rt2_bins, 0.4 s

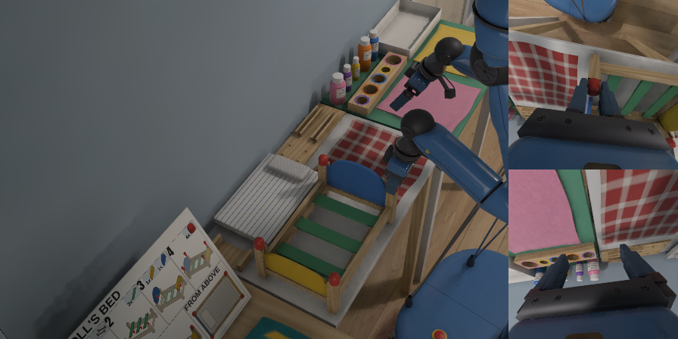R 459 -110 130, 49 9 -87, -18 98 0, 94. L 272 211 144, 17 4 -98, -17 99 1, 25. Base. Camera -254 1136 1312, 52 -46 -72, -72 -68 -9

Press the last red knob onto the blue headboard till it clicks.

0 128 128 128 128 128 128 0 128 128 124 128 128 128 255 128 128 128
